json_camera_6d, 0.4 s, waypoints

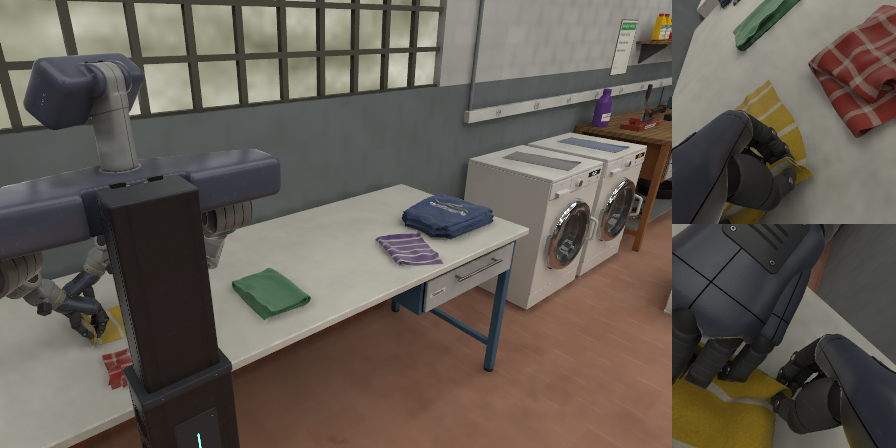R -743 270 1342, -2 92 38, -78 22 -58, 1, tips 17 44 122, 21 59 124, 4 60 125, -13 56 122, -28 58 109. L -672 305 1262, 2 91 41, -79 27 -56, 2, tips 16 -43 121, 20 -59 124, 4 -61 124, -12 -58 121, -28 -59 109. Base. Camera 1611, 0 -92 -40
{"right": {"position": [-0.743, 0.270, 1.342], "rotation": [0.620, 0.315, -0.719, -0.784, 0.221, -0.579], "gripper": 0.001, "thumb": [0.017, 0.044, 0.122], "index": [0.021, 0.059, 0.124], "middle": [0.004, 0.060, 0.125], "ring": [-0.013, 0.056, 0.122], "little": [-0.028, 0.058, 0.109]}, "left": {"position": [-0.672, 0.305, 1.262], "rotation": [0.616, 0.314, -0.722, -0.787, 0.267, -0.556], "gripper": 0.002, "thumb": [0.016, -0.043, 0.121], "index": [0.020, -0.059, 0.124], "middle": [0.004, -0.061, 0.124], "ring": [-0.012, -0.058, 0.121], "little": [-0.028, -0.059, 0.109]}, "base": [0.000, 0.000, 0.000]}

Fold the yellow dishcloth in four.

{"right": {"position": [-0.733, 0.253, 1.345], "rotation": [0.618, 0.317, -0.719, -0.785, 0.219, -0.579], "gripper": 0.000, "thumb": [0.017, 0.053, 0.119], "index": [0.020, 0.052, 0.122], "middle": [0.004, 0.057, 0.124], "ring": [-0.013, 0.057, 0.122], "little": [-0.028, 0.058, 0.109]}, "left": {"position": [-0.662, 0.288, 1.265], "rotation": [0.616, 0.314, -0.723, -0.788, 0.267, -0.555], "gripper": 0.000, "thumb": [0.017, -0.049, 0.119], "index": [0.020, -0.053, 0.122], "middle": [0.004, -0.059, 0.123], "ring": [-0.012, -0.058, 0.121], "little": [-0.028, -0.059, 0.109]}, "base": [0.000, 0.000, 0.000]}
